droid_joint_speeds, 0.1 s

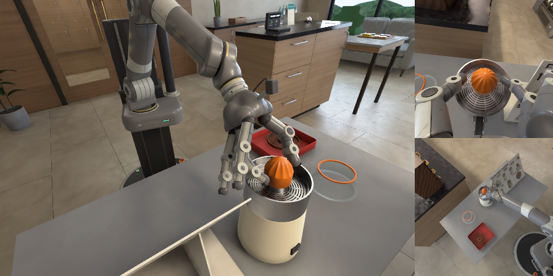R joints -27 27 -7 86 -9 21 90, 807 280 234, 73 22 -64, 33 -94 5, 74, tips 0 -50 176, 30 122 159, 0 47 178, -30 121 160. Torso joints 572. Camera 1097 63 536, -81 20 -55, 27 96 -6

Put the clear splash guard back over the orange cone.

[-0.16, -0.16, -0.11, 0.10, -0.07, 0.08, 0.08, 0.44, 0.000, -0.060, -0.001, 0.000, 0.000, 0.000, 0.000, 0.063, 0.000, 0.000, 0.000, 0.000, 0.000]
